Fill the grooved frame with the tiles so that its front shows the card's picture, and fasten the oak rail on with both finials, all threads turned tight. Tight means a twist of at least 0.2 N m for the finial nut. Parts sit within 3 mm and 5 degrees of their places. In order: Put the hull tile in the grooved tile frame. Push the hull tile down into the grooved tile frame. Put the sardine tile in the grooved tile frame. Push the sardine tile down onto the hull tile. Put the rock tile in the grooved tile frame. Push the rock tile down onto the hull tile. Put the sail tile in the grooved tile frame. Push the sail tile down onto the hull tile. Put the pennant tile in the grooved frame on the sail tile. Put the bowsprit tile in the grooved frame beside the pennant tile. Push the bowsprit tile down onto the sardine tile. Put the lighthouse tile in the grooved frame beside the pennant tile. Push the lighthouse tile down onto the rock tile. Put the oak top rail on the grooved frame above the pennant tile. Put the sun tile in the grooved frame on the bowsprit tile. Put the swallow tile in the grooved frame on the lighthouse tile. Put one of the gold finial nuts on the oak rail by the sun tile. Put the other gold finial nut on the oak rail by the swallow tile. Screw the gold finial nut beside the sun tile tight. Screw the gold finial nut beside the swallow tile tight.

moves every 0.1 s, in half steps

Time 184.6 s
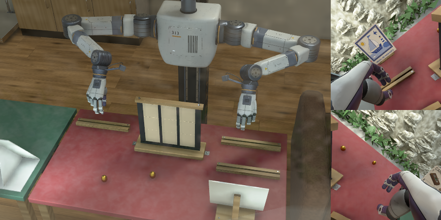C540 R419808625500600500478500402039t515520625i524574625m506573625r490540566l479539559e379756719 L570808591500600500522500598016t515469625i524438625m506437625r490460566l479460559e648759657

R500538500e500538500 L500538500e500538500
R500536500e500536500 L500536500e500536500
R500534500e500536500 L500532500e500534500
R500524500e500532500 L500522500e498534499
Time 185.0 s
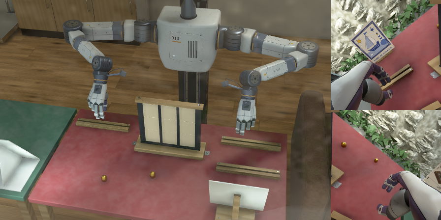C540 R419815625500600500478500402039t515520625i524574625m506573625r490540566l479539559e379764719 L570815591500600500522500598016t515469625i524438625m506437625r490460566l479460559e648766657

Re500520500 Le498522499
L500504500
hold
hold
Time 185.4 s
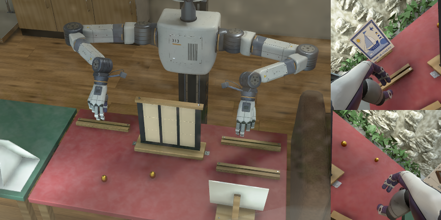C540 R419816625500600500478500402039t515520625i524574625m506573625r490540566l479539559e379766719 L570816591500600500522500598016t515469625i524438625m506437625r490460566l479460559e648769657

hold
B500501499
B500505489
B500512471
B500519455
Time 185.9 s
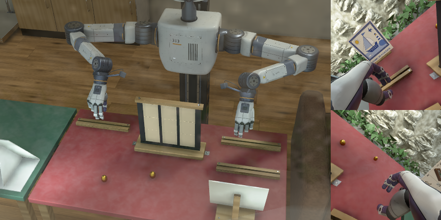C540 R418817626500600500476500403039t515520625i524574625m506573625r490540566l479539559e380766723 L569816590500600500524500597016t515469625i524438625m506437625r490460566l479460559e648769653

B499521450
B499518458
B499511475
hold
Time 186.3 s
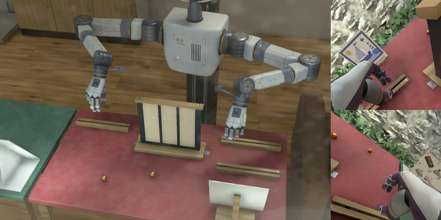C540 R414816639500600500463500407039t515520625i524574625m506573625r490540566l479539559e388766738 L559817583500600500536500593016t515469625i524438625m506437625r490460566l479460559e645769637

hold
hold
hold
hold
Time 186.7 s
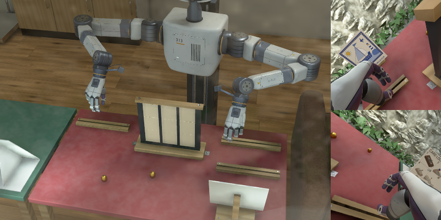C540 R414817639500600500464500407039t515520625i524574625m506573625r490540566l479539559e388766738 L558816583500600500536500593016t515469625i524438625m506437625r490460566l479460559e645769637

R503504483t500499500i500501501m500501500 L482500495501504503500t500502499i500497500m500498500
R504510463500498500500 L460500489503510506500t500512499i500488500m500488500
R506520435500496500500 L427500480506516510500t500512500
R507526413500496500500 L406502471508520511500
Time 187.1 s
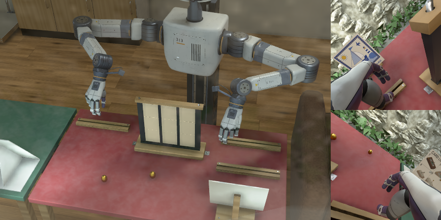C540 R415818633500600500465500406040t515519624i524575626m506574625r490540566l479539559e387766731 L551816582497600502542500591034t515477624i524429625m506428625r490460566l479460559e641769633

R511530398500494500500 L391504469508524514500
R513530395500494500500e512498397 L388508467507526516500
R514530393500494500500e518496398 L385512468508528518500
R513530390497494501500 L385516468509526517500e422508443
